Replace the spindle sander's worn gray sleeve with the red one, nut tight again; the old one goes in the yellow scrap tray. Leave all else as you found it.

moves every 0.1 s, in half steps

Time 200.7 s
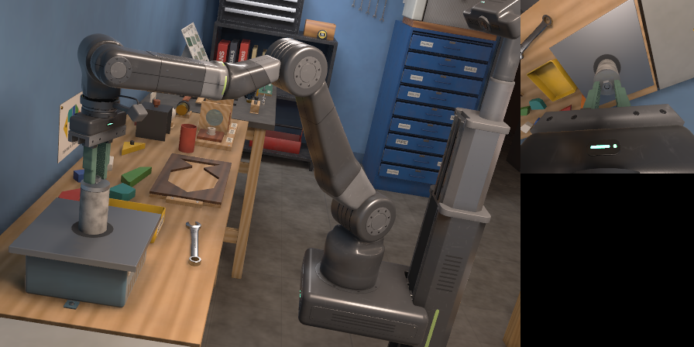C519 R438605509500600500451500413025e526542538

R502498501500610500500
R501498502500610500500
R501498502500610500500
R503496503500610500500
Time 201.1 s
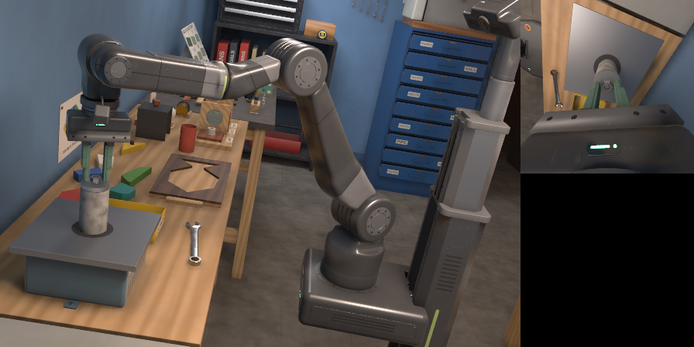C519 R438605509500600500403500475025e526542538

R504498501499602502500
R502498501499564502500
R502498501500524500500
R501498502
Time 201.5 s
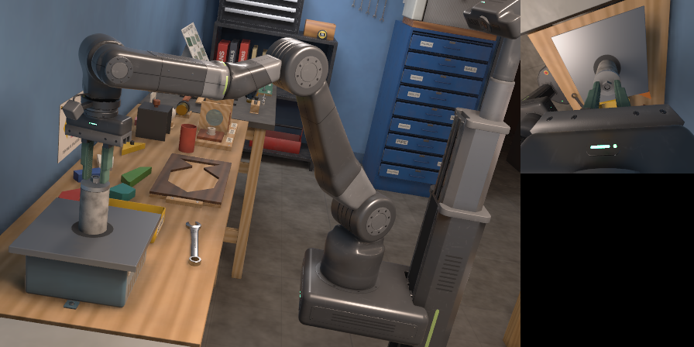C519 R438605509500600500403500523025e526542538

R503498503500500500482
hold
hold
hold
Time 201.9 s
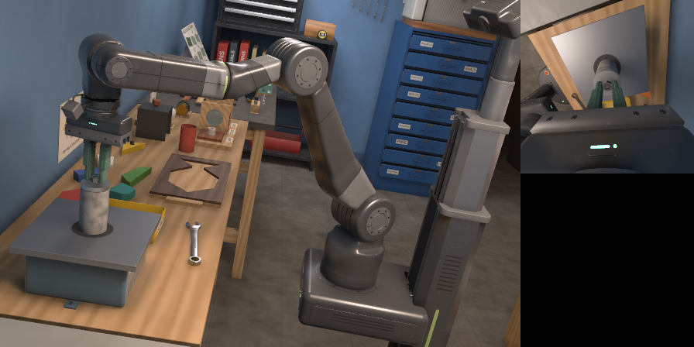C519 R438605509500600500403500524016e526542538

R502498501500492500500
R502498501500454500500
R502498501500414500500
R501498502500394500500
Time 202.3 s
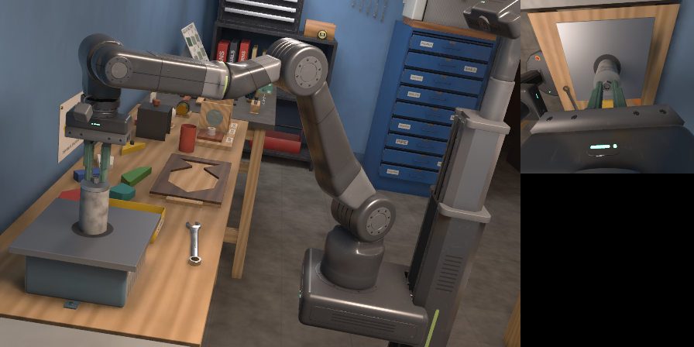C519 R438605509500600500400500492016e526542538

R501498502500392500500
R501498502500390500500
R502498501500390500500
R502498501500390500500
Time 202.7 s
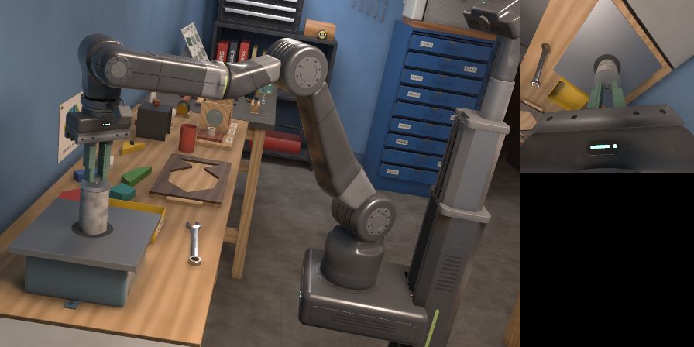C519 R438605509500600500437500423016e526542538

R502498501500390500500
R502498501500390500500
R501498502500390500500
R501498502500390500500
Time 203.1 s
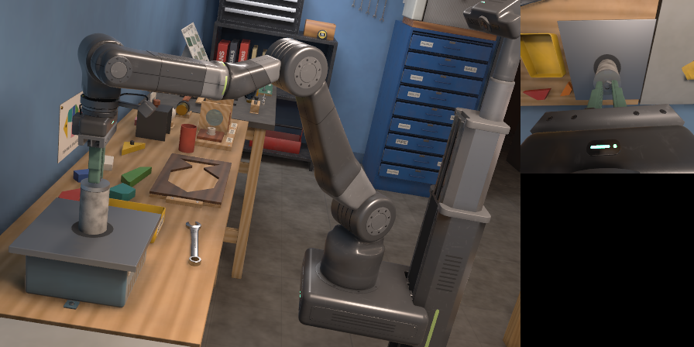C519 R438605509500600500512500401016e526542538

R501498502499390502500
R501498502499390502500
R501498502500390500500
R501498502500390500500
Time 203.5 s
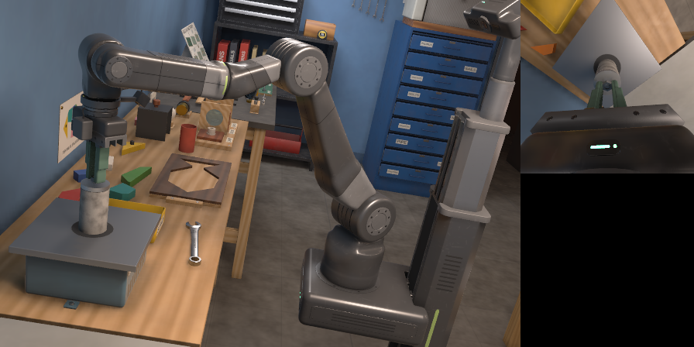C519 R438605509500600500573500432016e526542538

R501498502500390500500
R501498502500390500500
R501498502500390500500
R501498502499390502500
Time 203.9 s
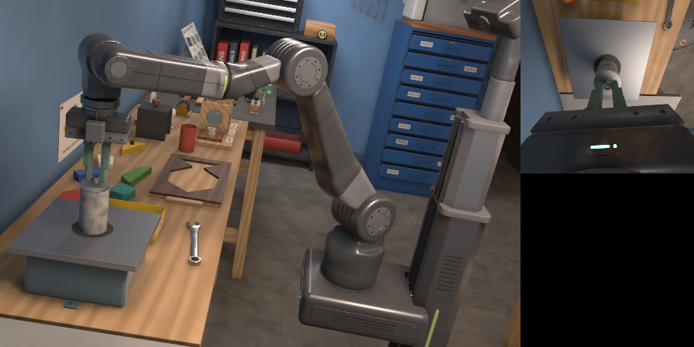C519 R438605509500600500600500506016e526542538

R501498502499392502500
R501498502500392500500
R501498502500390500500
R501498502499390502500
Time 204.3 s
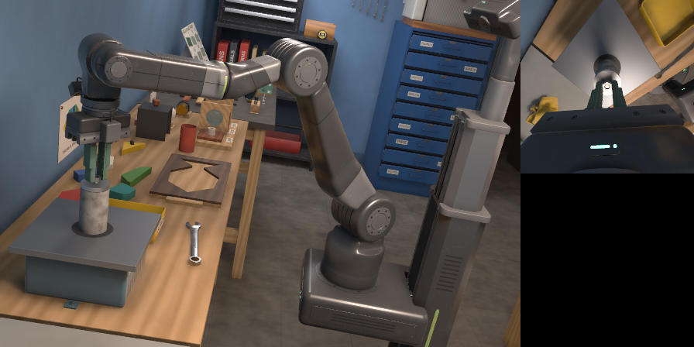C519 R438605509500600500557500582016e526542538

R501498502499390502500
R501498502500390500500
R501498502500396500510
R501498502499434502509
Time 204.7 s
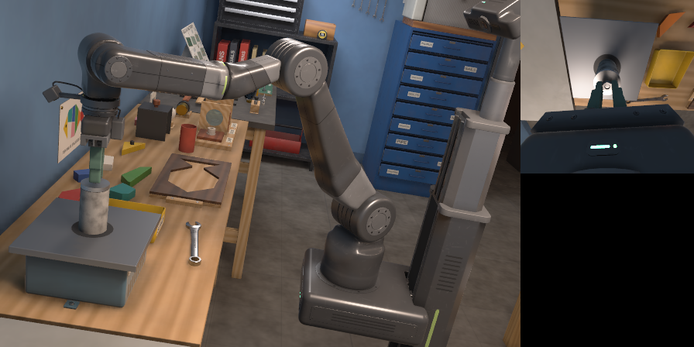C519 R438605509500600500491500600016e526542538

hold
R501498502500496500500
hold
hold
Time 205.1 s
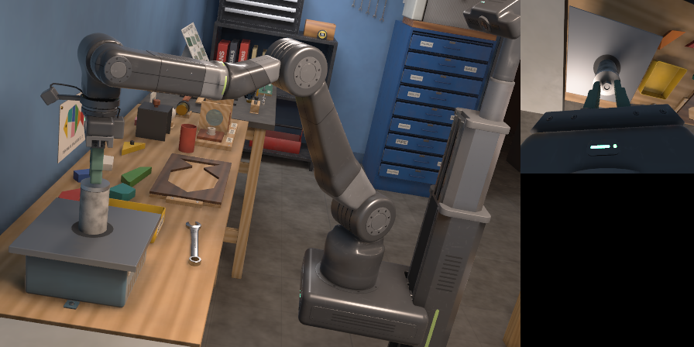C519 R437605509500600500471500596025e526542538

hold
hold
R502498501500546500500
R502498501500590500500
R502498501499608502500
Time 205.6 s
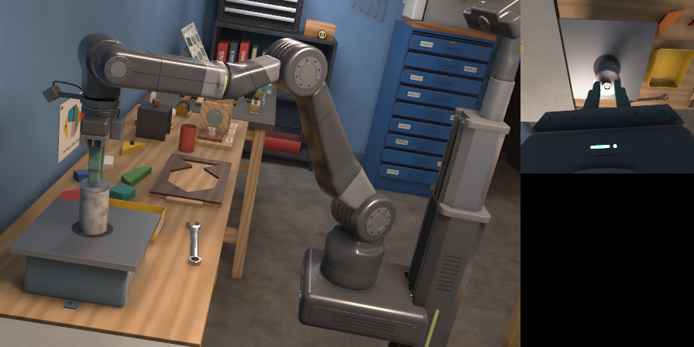C519 R438605509500600500493500600025e526542538

R503498503499610502500
R503498503500610500500
R501498502498610499500
R502498501500610500500
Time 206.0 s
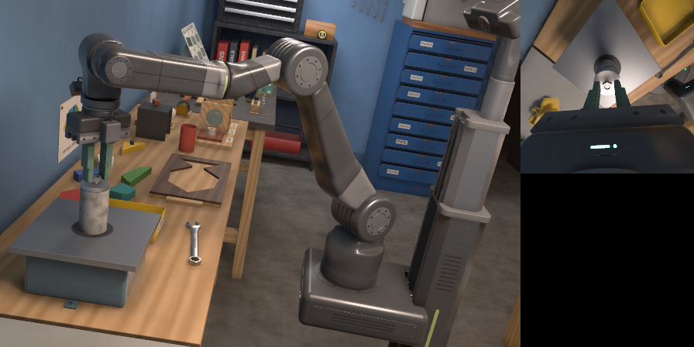C519 R437605509500600500574500567025e526542538

R504498501500610500500
R504498501500610500500
R501498502500610500500
R501498502500610500500
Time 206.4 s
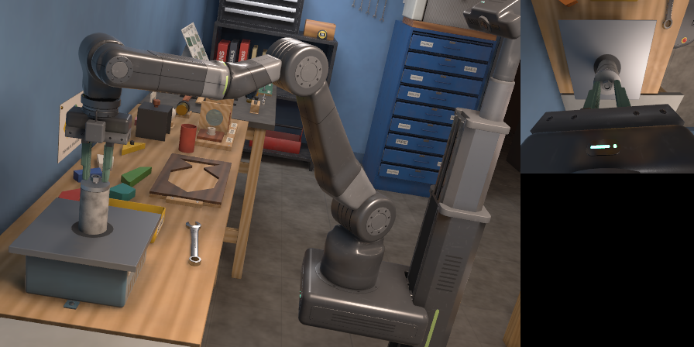C519 R438605509500600500600500493025e526542538

R501498502500610500500
R503498503498610499500
R504498501498610499500
R502498501500610500500
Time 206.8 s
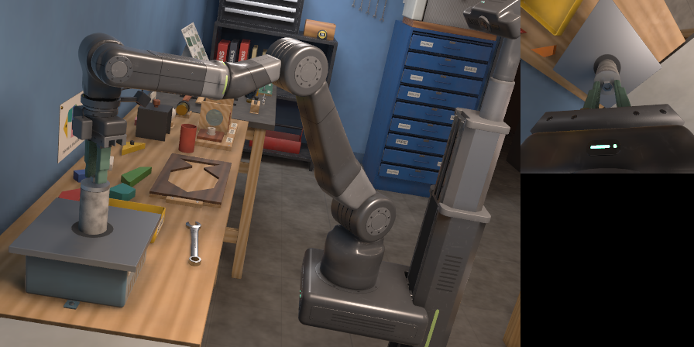C519 R438605509500600500564500423025e526542538

R502498501500610500500
R501498502500610500500
R503496503500610500500
R503498503500608500500
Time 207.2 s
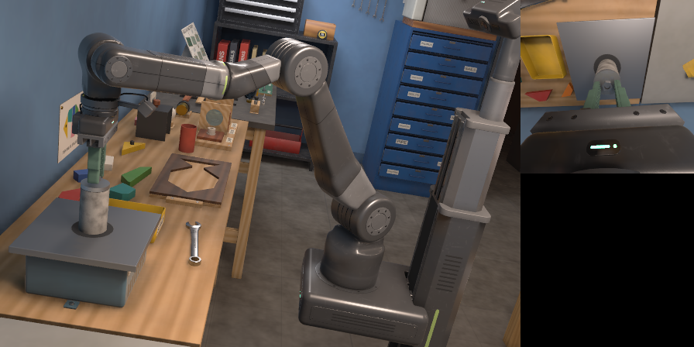C519 R438605509500600500489500401025e526542538

R502498501500608500500
R502498501500610500500
R502498501500610500500
R501498502499610502500
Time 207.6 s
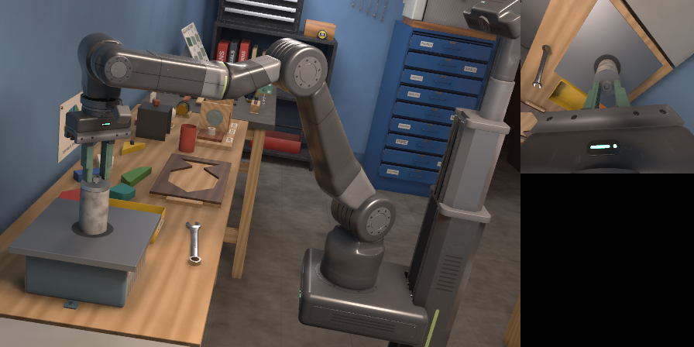C519 R438605509500600500421501439025e526542538

R501498502499610502500
R503498503500610500500
R504498501500602500500
R502498501500566500500
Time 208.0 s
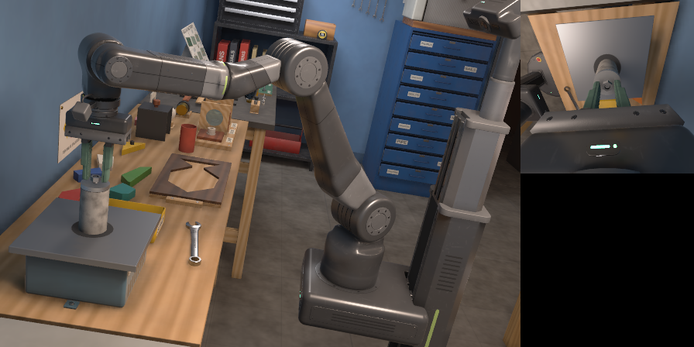C519 R438605509500600500400500504025e526542538

hold
hold
R501498502499500502482
hold
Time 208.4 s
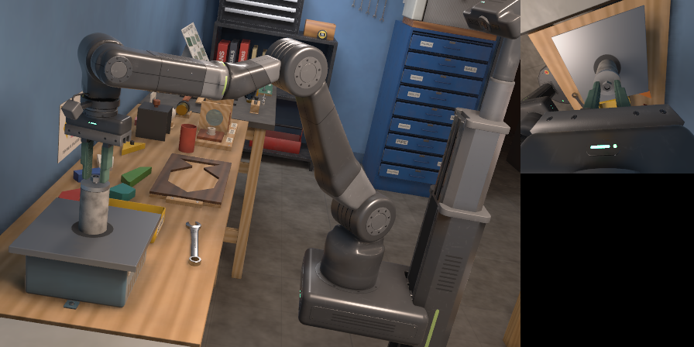C519 R438605509500600500403500524025e526542538

hold
hold
R503498503500492500500
R503498503500454500500
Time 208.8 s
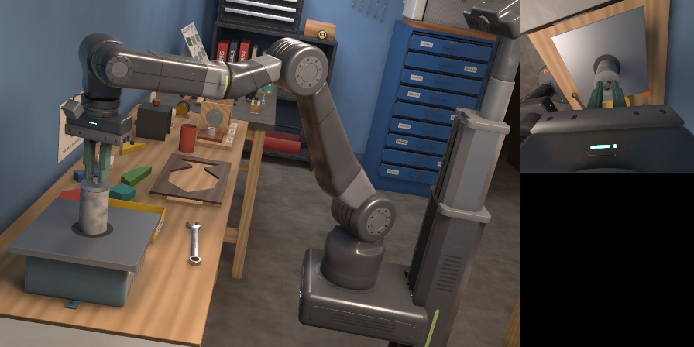C519 R438605509500600500402500522016e526542538

R503498503500414500500
R501498502500396500500
R501498502500392500500
R501498502500390500500
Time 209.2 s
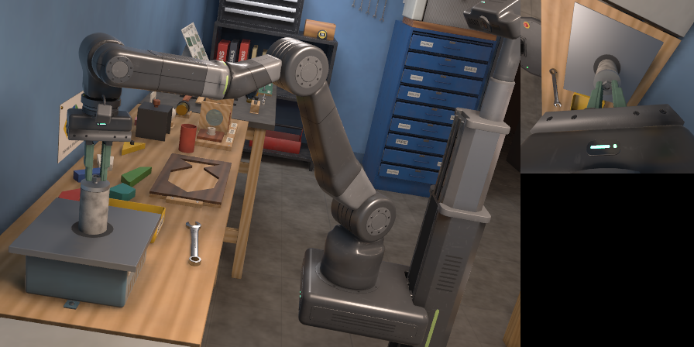C519 R438605509500600500411500454016e526542538

R501498502500390500500
R501498502500390500500
R501498502500390500500
R501498502500390500500
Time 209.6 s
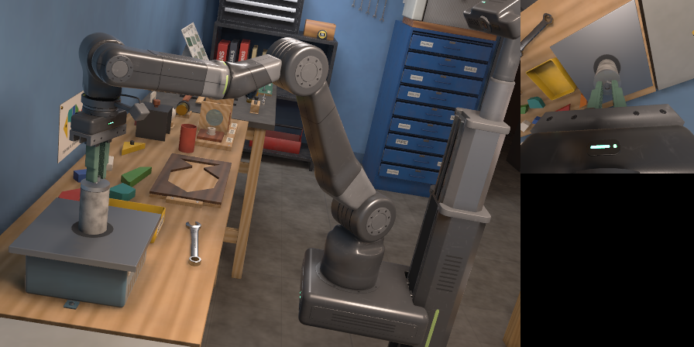C519 R438605509500600500472500404016e526542538

R501498502502390501500
R502498501502390501500
R502498501500390500500
R502498501500390500500
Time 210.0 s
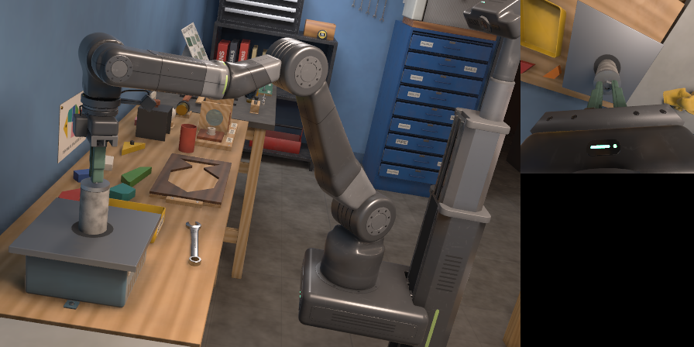C519 R438605509500600500550500413016e526542538

R502498501499390502500
R502498501499390502500
R502498501500390500500
R502498501500390500500
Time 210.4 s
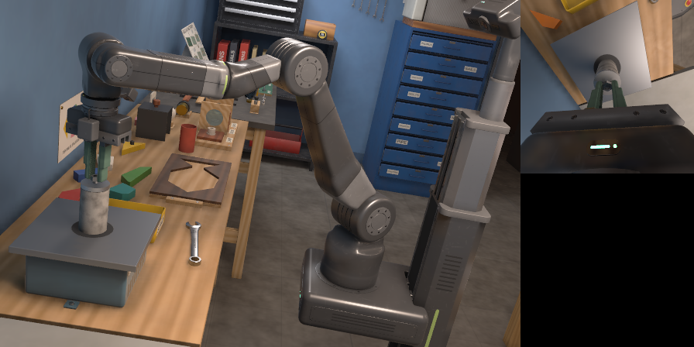C519 R438605509500600500597500476016e526542538

R502498501499390502500
R502498501499390502500
R502498501500390500500
R502498501500390500500
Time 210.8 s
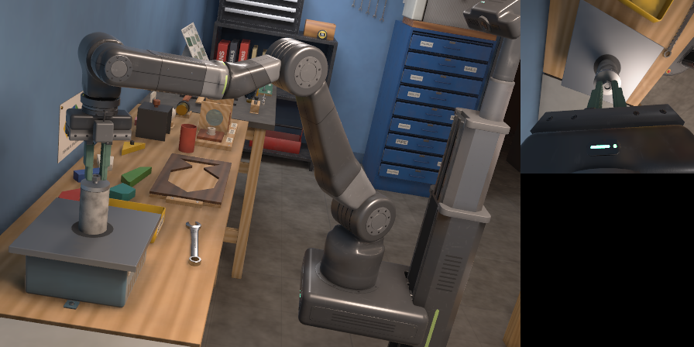C519 R438604509500600500585500553016e526542538

R502498501499390502500
R504498501499390502500
R504498501500390500500
R502498501500390500500
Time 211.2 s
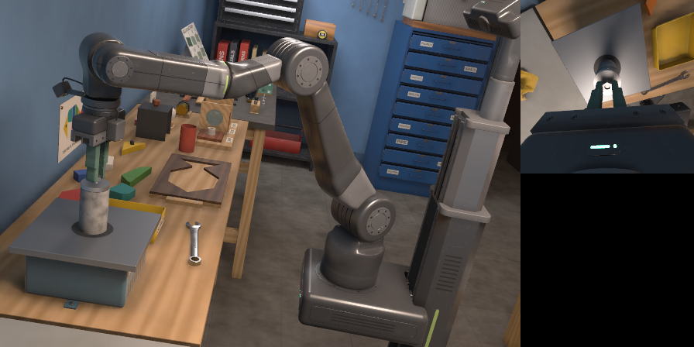C519 R438604509500600500520500598016e526542538

R501498502500398500500
R503496503498436499500
R503492503498476499500
R503492503500496500500
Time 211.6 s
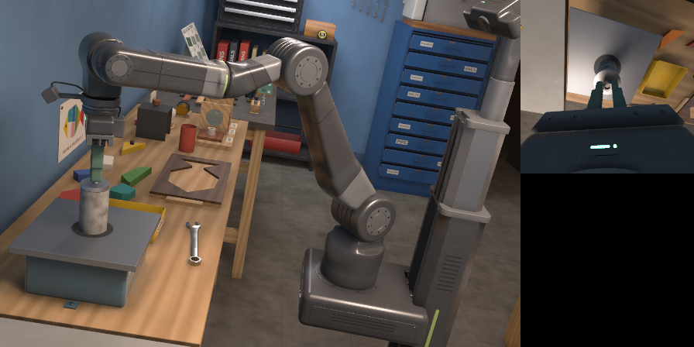C519 R438604509500600500472500596016e526541538

R502496501
hold
hold
R508478500
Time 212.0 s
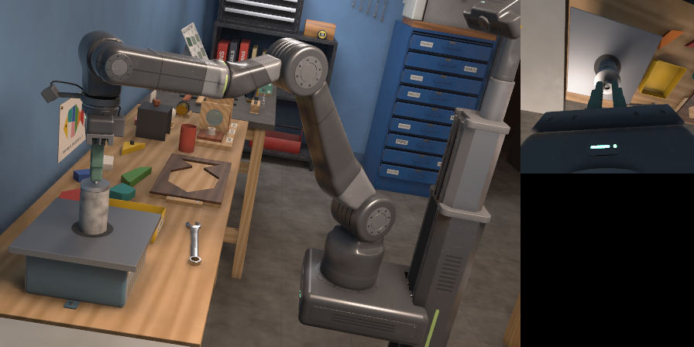C519 R438604509500600500472500596016e526542538

R521462498
R551470487500498500500
R579496478
R590520475500498500500
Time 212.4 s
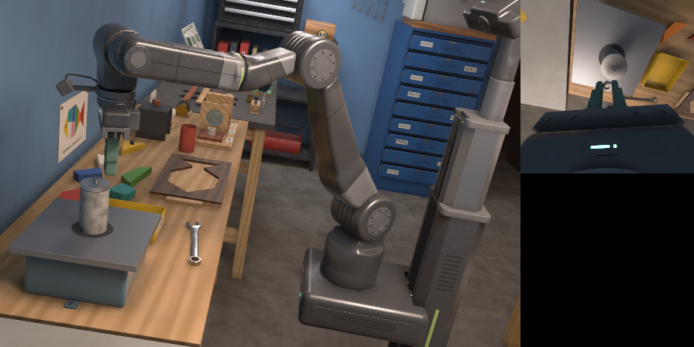C519 R444599507500600500471500596016e534536539

R581538478500498500500
R551566487
R522588496
R506594502
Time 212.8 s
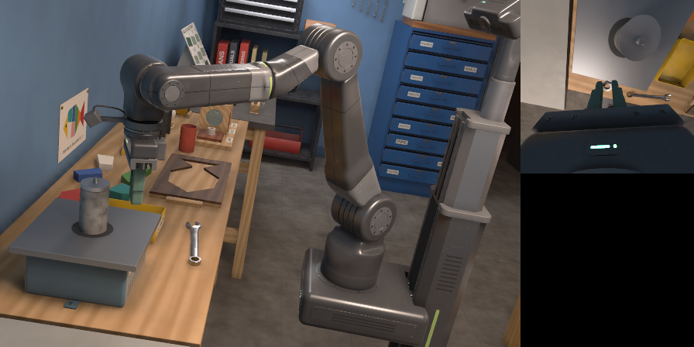C519 R458613503500600500470500595016e541533539

R502584501
R502564501
R502544501
R503528503
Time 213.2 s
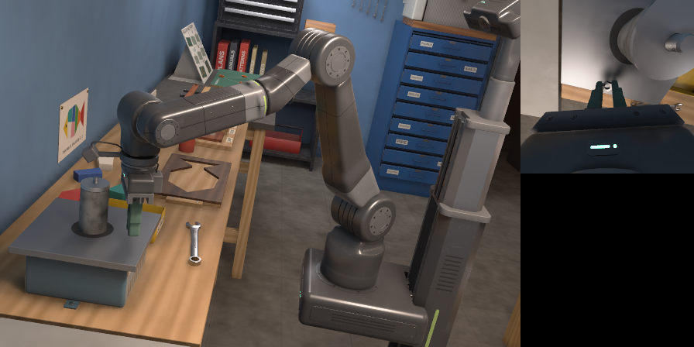C519 R458627503500600500470500595016e538535537

R501520502500500500512
R501510502
hold
hold
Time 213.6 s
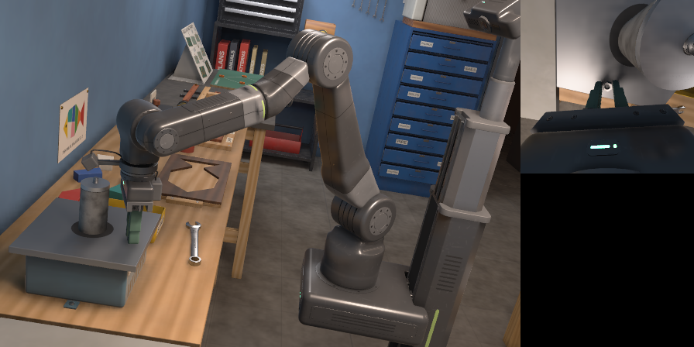C519 R458631503500600500470500595028e537536536

hold
hold
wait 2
R502472501498500501540
R502444501498500501540
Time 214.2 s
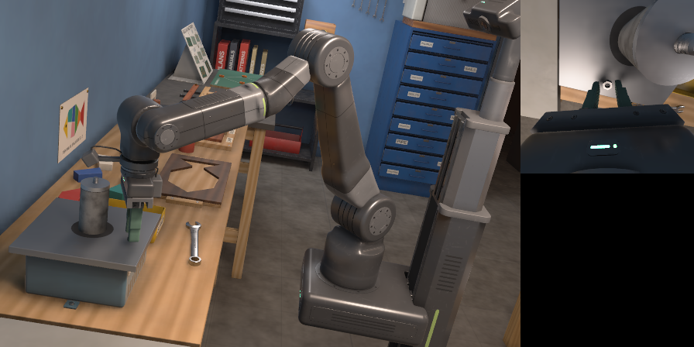C519 R458627503500600499470500595030e537535537

R503416503500500500540
R501402502500500500531
R499392502499500502500
R493396504498500506500
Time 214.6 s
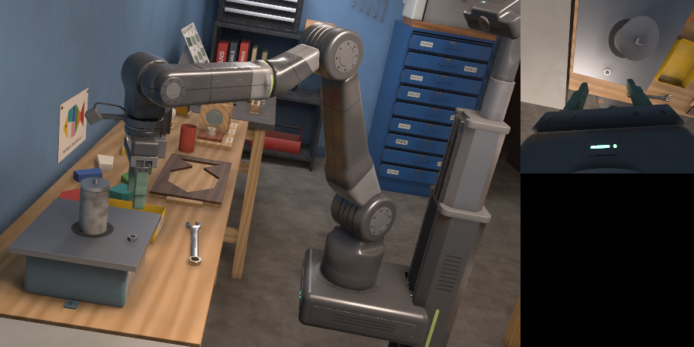C519 R458609503499600499470500595072e542532540

R472422511496504515500
R452454516493506527500
R440480521491508535500
R440494521490508537500
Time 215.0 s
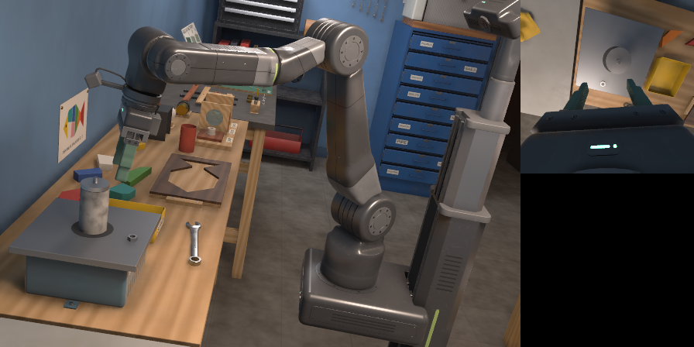C519 R447598506479598495475500597072e545530543

R440504521490508537500
R443510518491508535500
R461524514493506525500
R481538507498502514500
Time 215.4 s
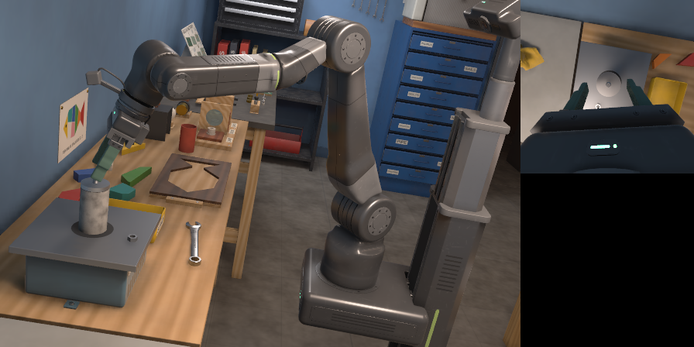C519 R437602509459591491479500598072e546528546

R495540503
R502530501499500502500
R501514502
R503504503
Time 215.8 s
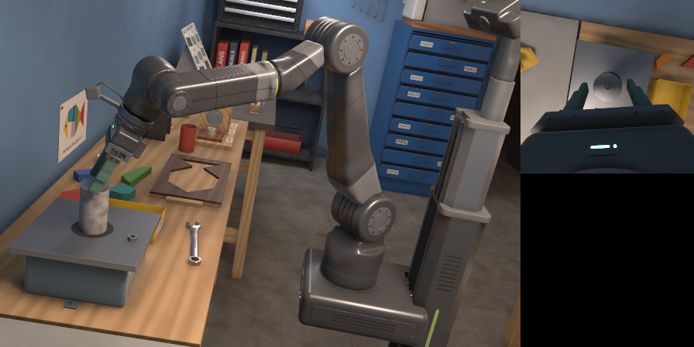C519 R437607509458590491479500598072e545529545

hold
R502498501500500500469
hold
hold
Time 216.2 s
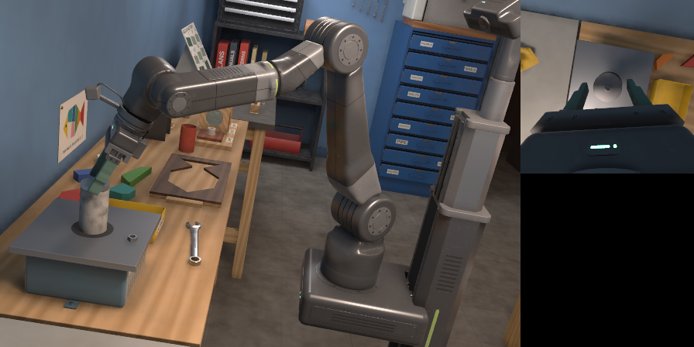C519 R437607509458590491479500598072e545529545

hold
hold
hold
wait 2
R503474503
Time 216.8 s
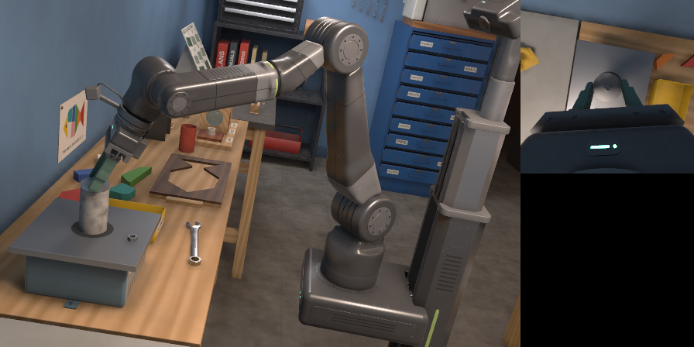C519 R437607509458590491479500598051e545529545

R505454505
R516452523500504500500
R531468546500506500500
R547488571500508500500
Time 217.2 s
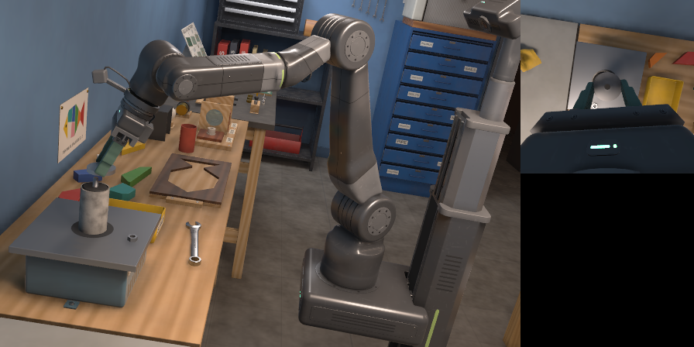C519 R440599513458590492481500598049e550526549

R553510581500510500500
R539550561500510500500
R520586532
R507604512
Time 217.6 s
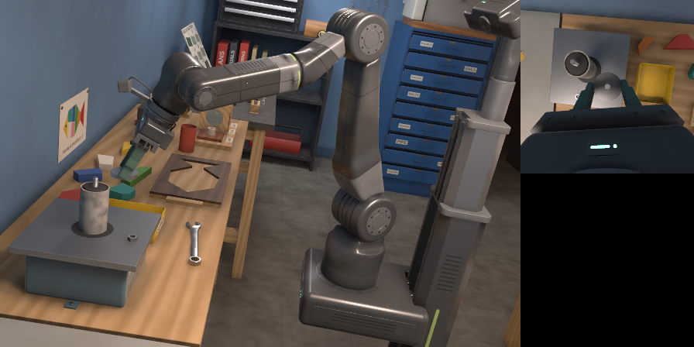C519 R447606525457590494487500599049e555524554

R503598503
R502576501
R502556501
R504536501
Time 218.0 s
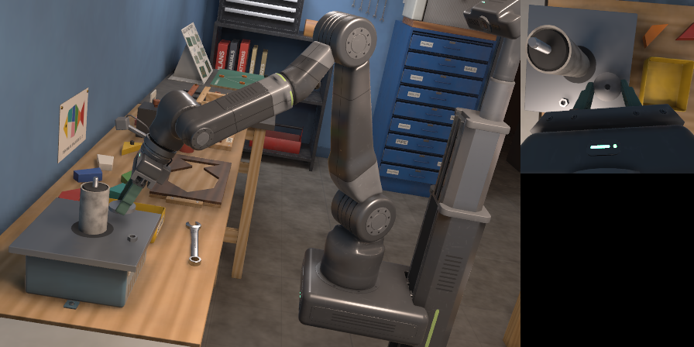C519 R448626526457590495487500599049e549526551

R504524501500500500523
R502510501
hold
hold
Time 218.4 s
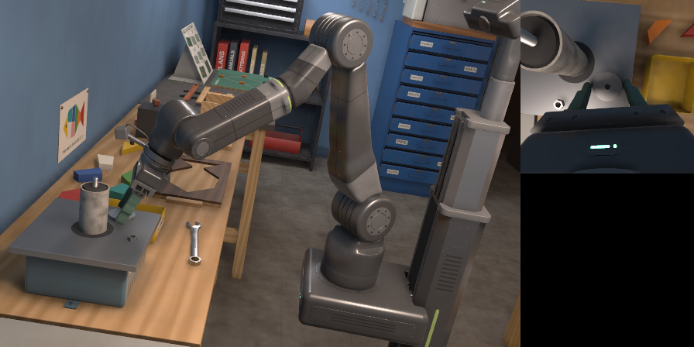C519 R448630526457590495487500599072e548527550

hold
hold
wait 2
R502474494500498500506
R501452482
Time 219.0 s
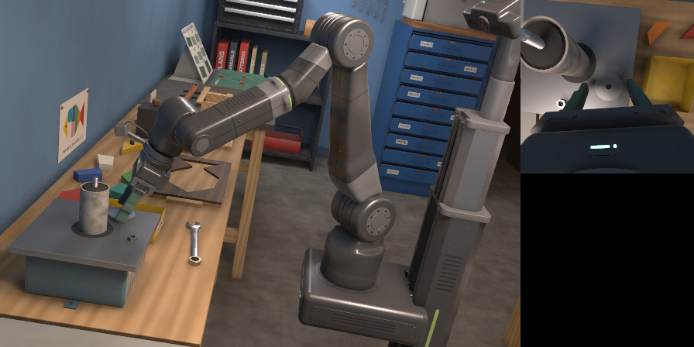C519 R448626525457590494486500599072e548527550

R497444449499492498500
R490454423499488496500
R466476428501490498500
R445498452501494498500
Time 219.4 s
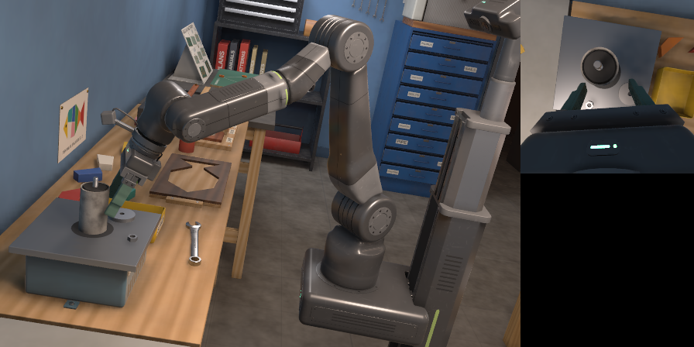C519 R443619511460591492480500598078e547528546

R443510474
R456510488
R478504496
R496498501499500502500
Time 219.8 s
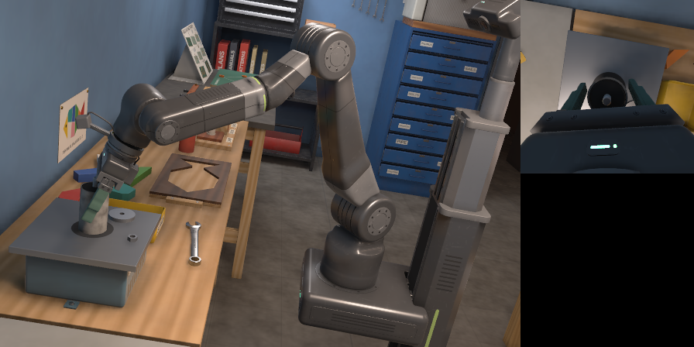C519 R435621508460591492479500598078e539533542

hold
R501498502499500502469
hold
hold
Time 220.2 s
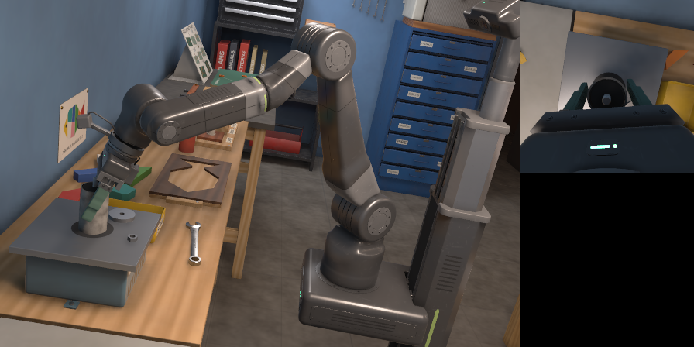C519 R435621509460591491479500598061e539533542

hold
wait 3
R503496503500500500490
hold
hold
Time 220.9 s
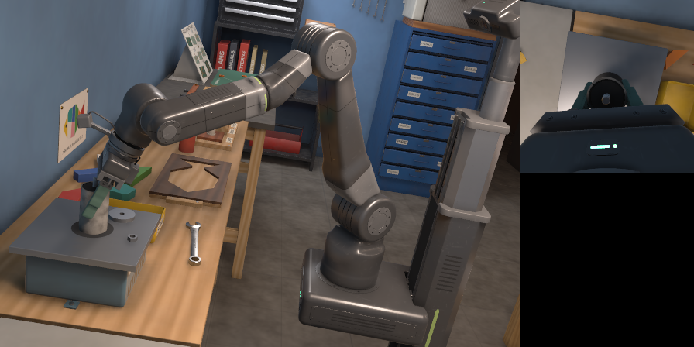C519 R435621509460591492479500598053e539532542

R502498501
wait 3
R503470503
R503440503
R503418503
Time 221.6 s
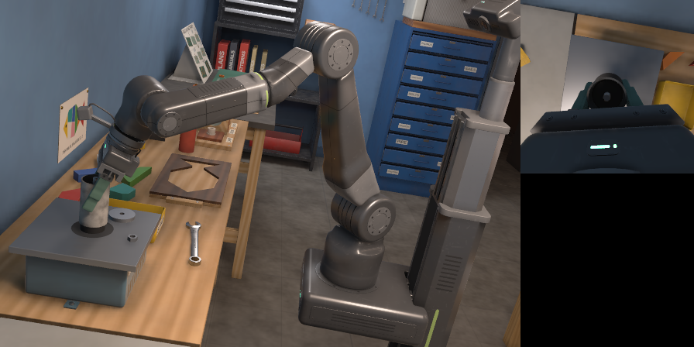C519 R435615509460591491479500598053e541531543

R502414501
R502394501499498502504
R503496503500500500500
hold
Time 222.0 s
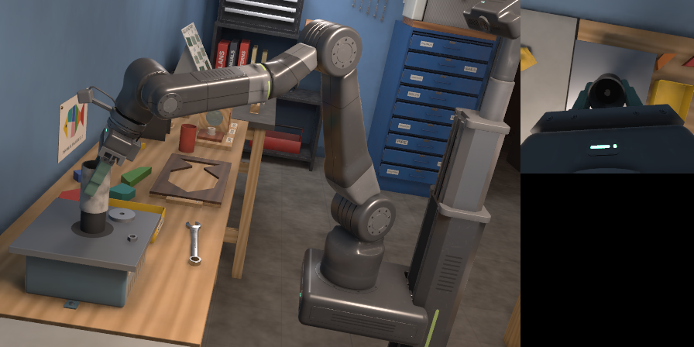C519 R435609509460591492480500598052e542531544

hold
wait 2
R502502501500500500500
R502500501499498502500
R502496501
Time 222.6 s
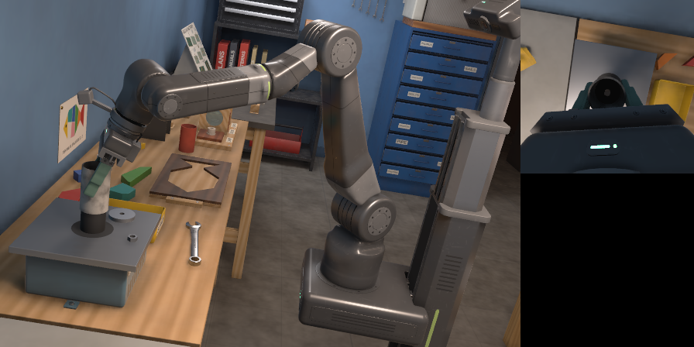C519 R435610509460591492480500598052e542531544

R502492501
R502486501
R502482501
hold
